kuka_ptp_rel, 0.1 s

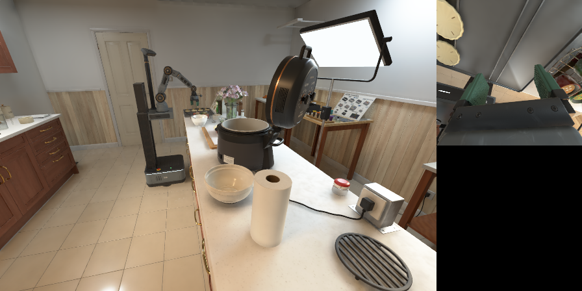R joints 7 16 117 0 47 -44, 451 -49 125, 1 0 -100, 60 -80 1, 87. Torso joints 568. Base. Camera 204 -2320 545, 21 89 -40, 97 -24 -1

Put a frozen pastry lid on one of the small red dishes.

PTP_REL {A1 -3.43, A2 0.81, A3 -0.19, A4 -0.16, A5 -0.37, A6 6.93}
